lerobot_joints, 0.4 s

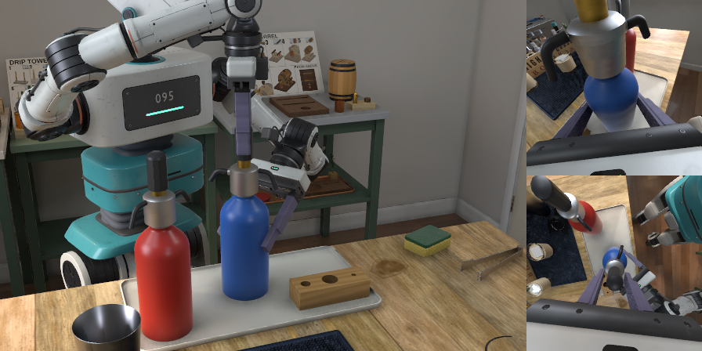R joints 121 11 -89 67 -65 107 -167, 471 -41 317, 1 0 -100, -73 68 0, 46. L joints 43 24 -38 110 -109 75 -19, 470 -40 121, 19 -77 -61, -97 -24 0, 95. Torso joints 394. Base. Camera 1322 -760 700, -69 62 -37, 67 74 0
{"right_j1.pos": 120.7, "right_j2.pos": 10.8, "right_j3.pos": -88.5, "right_j4.pos": 67.0, "right_j5.pos": -64.5, "right_j6.pos": 107.4, "right_j7.pos": -166.6, "right_grip.pos": 36, "left_j1.pos": 43.4, "left_j2.pos": 23.9, "left_j3.pos": -38.1, "left_j4.pos": 110.1, "left_j5.pos": -109.4, "left_j6.pos": 74.9, "left_j7.pos": -18.7, "left_grip.pos": 74, "t1.pos": 394.2, "forward.pos": 0.0, "left.pos": 0.0, "turn_left.pos": 0.0}

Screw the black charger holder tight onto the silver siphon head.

{"right_j1.pos": 119.9, "right_j2.pos": 11.4, "right_j3.pos": -88.6, "right_j4.pos": 68.3, "right_j5.pos": -64.7, "right_j6.pos": 106.4, "right_j7.pos": -166.0, "right_grip.pos": 22, "left_j1.pos": 43.4, "left_j2.pos": 24.0, "left_j3.pos": -38.1, "left_j4.pos": 110.1, "left_j5.pos": -109.4, "left_j6.pos": 74.9, "left_j7.pos": -18.7, "left_grip.pos": 66, "t1.pos": 394.2, "forward.pos": 0.0, "left.pos": 0.1, "turn_left.pos": 0.0}
